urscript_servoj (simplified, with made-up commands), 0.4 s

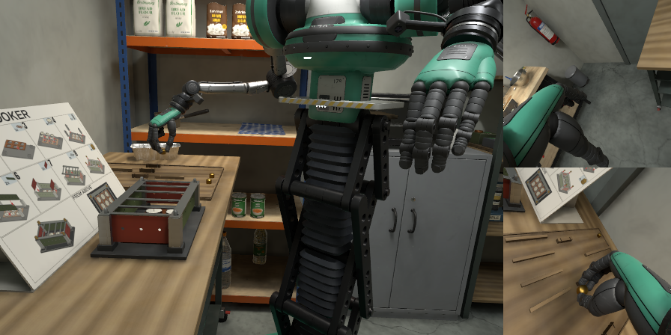R joints -51 15 47 121 52 -52 -17, 194 -505 968, 0 -2 -100, 97 -26 1, 10, tips 15 34 124, 24 59 126, 6 58 125, -10 42 56, -22 41 51. L joints -13 48 15 130 42 -79 20, 392 337 1114, 0 1 -100, -100 1 0, 96, tips 15 12 123, 21 -106 124, 4 -106 125, -13 -107 122, -28 -104 102. Torso joints 461. Base. Camera 852 445 1191, -74 -63 -24, -66 75 3
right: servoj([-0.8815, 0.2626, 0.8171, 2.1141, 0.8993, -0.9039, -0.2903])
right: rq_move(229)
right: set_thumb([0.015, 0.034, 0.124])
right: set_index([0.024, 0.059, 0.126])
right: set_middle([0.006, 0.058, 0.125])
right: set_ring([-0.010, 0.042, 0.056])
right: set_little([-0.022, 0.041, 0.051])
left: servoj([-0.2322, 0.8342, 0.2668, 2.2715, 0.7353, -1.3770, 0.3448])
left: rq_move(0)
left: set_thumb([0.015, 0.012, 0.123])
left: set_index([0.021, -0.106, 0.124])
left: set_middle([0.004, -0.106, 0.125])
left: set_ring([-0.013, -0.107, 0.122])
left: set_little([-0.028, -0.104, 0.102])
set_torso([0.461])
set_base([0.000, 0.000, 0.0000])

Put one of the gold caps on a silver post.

right: servoj([-0.7962, 0.2665, 0.6379, 2.2827, 0.6735, -1.0164, -0.1203])
right: rq_move(255)
right: set_thumb([0.017, 0.052, 0.118])
right: set_index([0.022, 0.049, 0.123])
right: set_middle([0.006, 0.050, 0.122])
right: set_ring([-0.011, 0.043, 0.056])
right: set_little([-0.021, 0.041, 0.051])
set_base([0.000, 0.000, 0.0001])
